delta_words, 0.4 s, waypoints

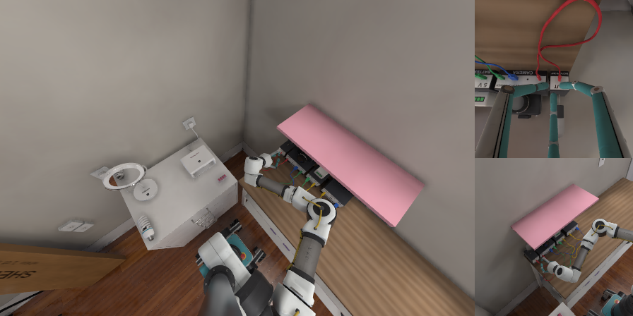R 259 913 490, 63 60 49, -32 -38 87, 23, tips 0 -20 200, 17 10 200, -12 6 199. Base. Camera 1759, 0 89 46, 100 0 0

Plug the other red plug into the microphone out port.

R left 7 up 31 near 69 tipaway 0 open 1t500500500i500500500m500501500 B500500500
